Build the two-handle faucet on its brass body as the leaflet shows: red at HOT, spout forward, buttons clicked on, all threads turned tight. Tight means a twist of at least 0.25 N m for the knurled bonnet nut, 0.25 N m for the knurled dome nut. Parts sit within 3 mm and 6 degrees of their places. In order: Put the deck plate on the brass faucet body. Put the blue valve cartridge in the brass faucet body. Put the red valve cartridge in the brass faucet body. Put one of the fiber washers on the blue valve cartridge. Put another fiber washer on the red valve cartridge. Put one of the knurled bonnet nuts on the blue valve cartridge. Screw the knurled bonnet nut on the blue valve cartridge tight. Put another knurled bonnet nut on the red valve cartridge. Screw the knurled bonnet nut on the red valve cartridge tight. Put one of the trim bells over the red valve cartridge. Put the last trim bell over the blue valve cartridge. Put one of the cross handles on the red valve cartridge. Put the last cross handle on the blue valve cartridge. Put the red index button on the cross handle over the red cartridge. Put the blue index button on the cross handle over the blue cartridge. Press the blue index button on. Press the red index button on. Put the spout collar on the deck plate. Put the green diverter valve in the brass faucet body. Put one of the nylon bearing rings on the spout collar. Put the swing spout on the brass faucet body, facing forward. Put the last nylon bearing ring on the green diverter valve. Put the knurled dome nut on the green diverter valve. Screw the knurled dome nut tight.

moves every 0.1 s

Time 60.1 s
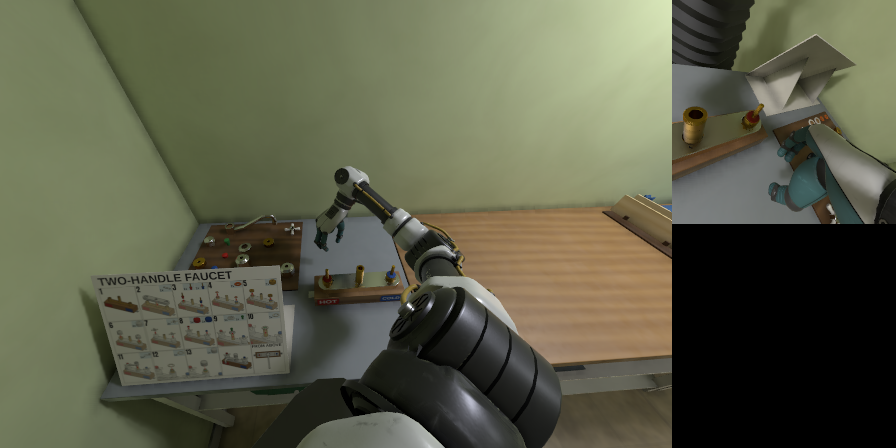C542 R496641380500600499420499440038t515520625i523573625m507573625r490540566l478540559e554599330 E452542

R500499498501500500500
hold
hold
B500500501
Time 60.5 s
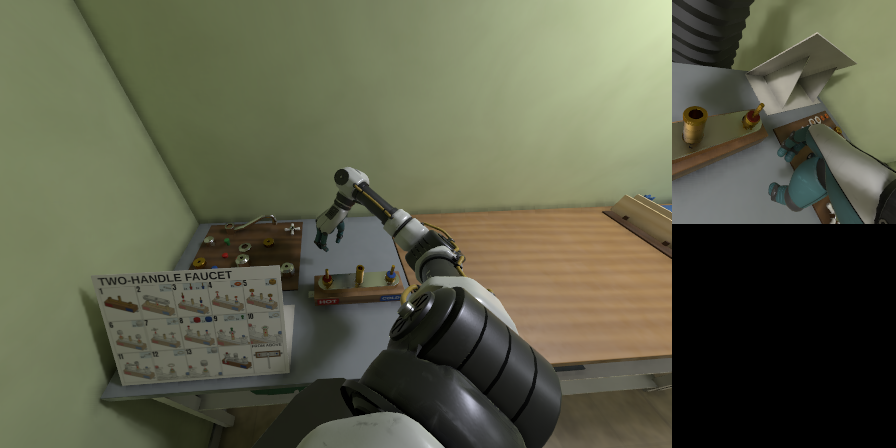C542 R496641380500600500420500440038t515520625i523573625m507573625r490540566l478540559e554599330 E452542

B500500507
B500499519
B501499532
B501499544
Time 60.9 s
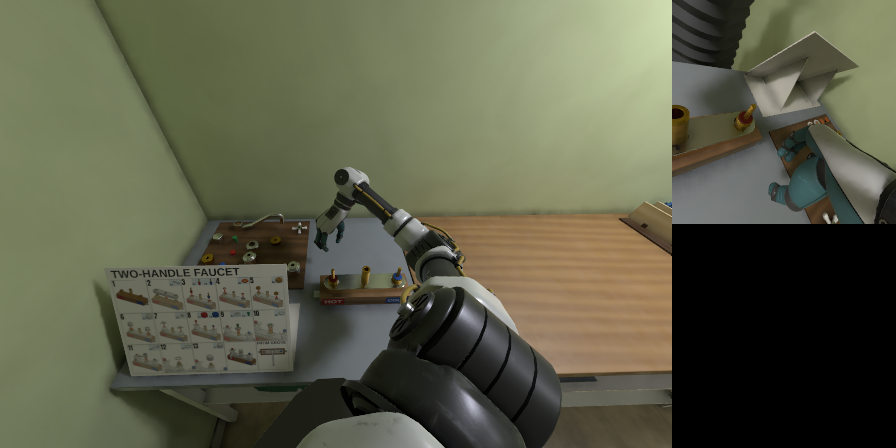C542 R496641380500600500420500440038t515520625i523573625m507573625r490540566l478540559e554599330 E452542

B501498555
B502497563
B502497569
B502498572
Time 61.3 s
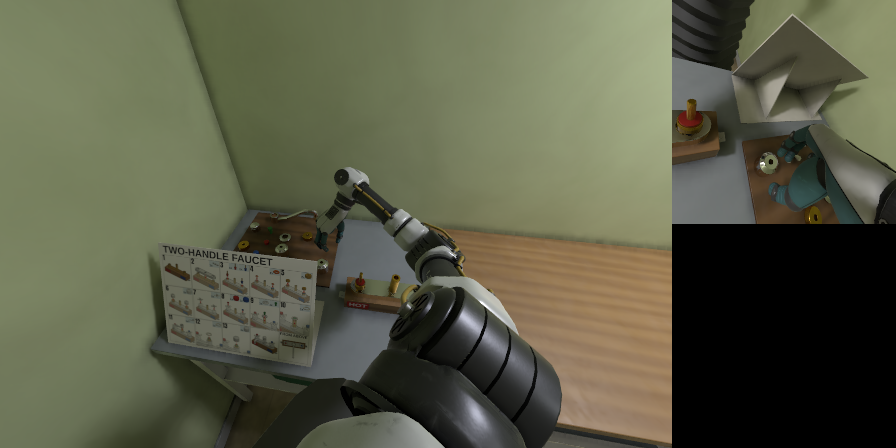C542 R496641380500600500420500440038t515520625i523573625m507573625r490540566l478540559e554599330 E452542

B502498573
R499498498 B502498573
B501498568
B501498562
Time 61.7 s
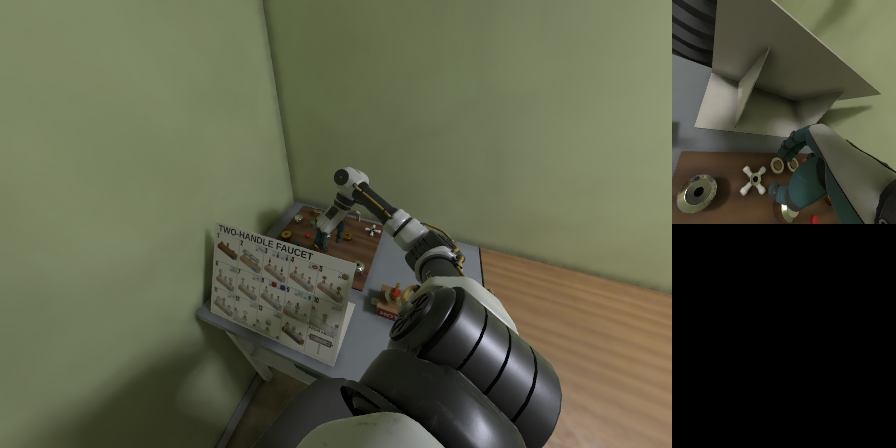C542 R496641380500600500420500440038t515520625i523573625m507573625r490540566l478540559e551599331 E452542

B501498552
B501498543
B501499530
B501500516
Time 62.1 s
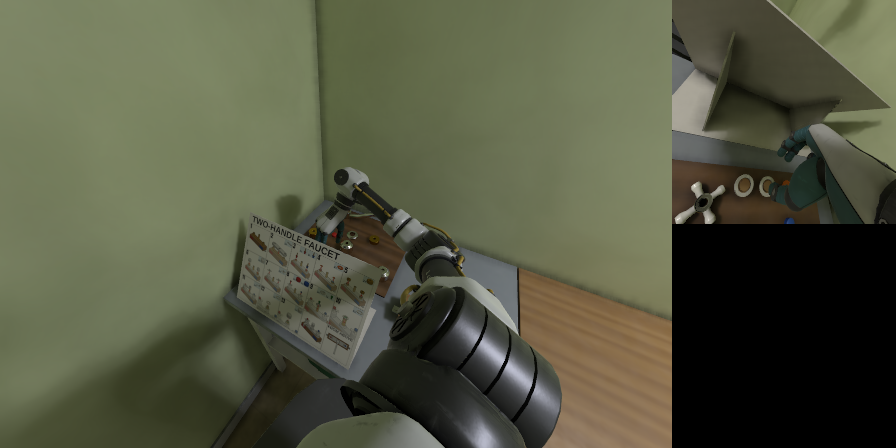C542 R496641380500600500420500440038t515520625i523573625m507573625r490540566l478540559e554599330 E452542

B500498509
B501490517
B503481534
B505475546
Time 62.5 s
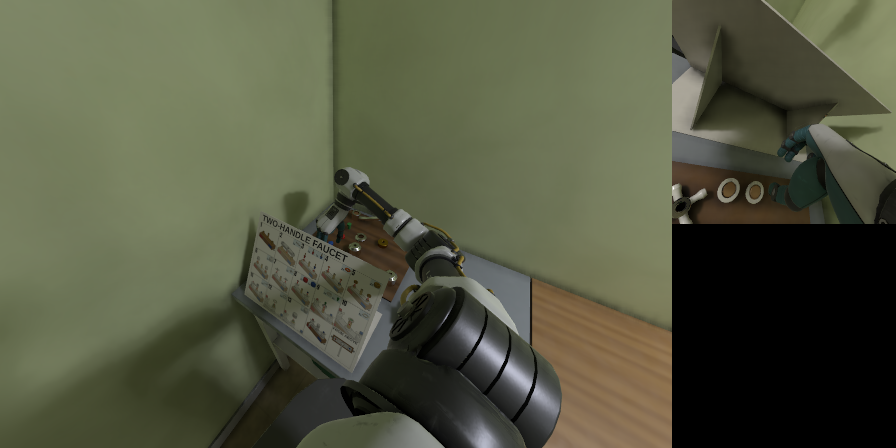C542 R497641381500600501420501440038t515520625i523573625m507573625r490540566l478540559e555599332 E452542

B505476545
B504482533
B502492515
hold
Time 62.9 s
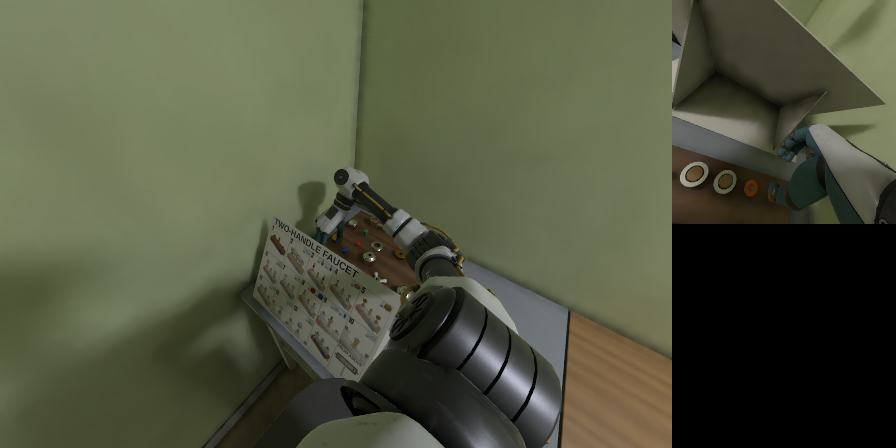C543 R495642379500600499420500440038t515520625i523573625m507573625r490540566l478540559e553598327 E452542

hold
hold
hold
hold
